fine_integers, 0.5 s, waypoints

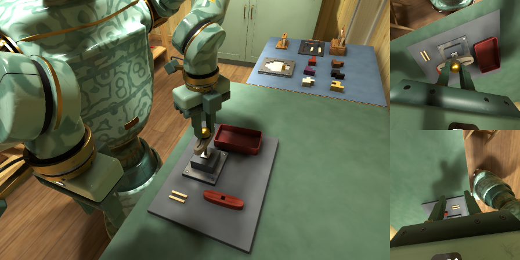R 477 -283 1045, 0 0 -100, -97 -23 0, 44. L 470 -12 1002, 1 0 -100, 33 94 0, 23. Base. Camera 715 -331 1368, -48 56 -67, 79 60 -6
47739,-28295,104461,-24595,19495,50,4390,47012,-1220,100229,5272,30857,7,2296,0,0,0

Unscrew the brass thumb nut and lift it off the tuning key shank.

47732,-28261,104476,-24591,19497,46,4390,46972,-1261,100387,-4962,30929,7,1141,1,-2,0
